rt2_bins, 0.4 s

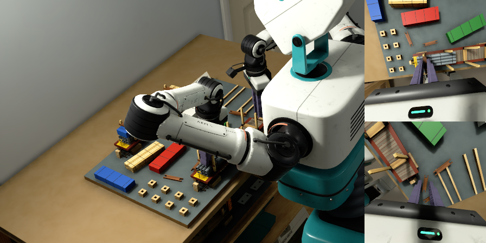R 361 -212 31, 0 0 -100, 75 -66 0, 25. L 353 112 91, 18 -1 -98, -7 -100 0, 12. Base. Camera -486 1152 1203, 53 -61 -58, -81 -56 -15

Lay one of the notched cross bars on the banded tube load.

0 128 128 127 128 128 128 255 128 128 126 128 128 128 212 128 128 128
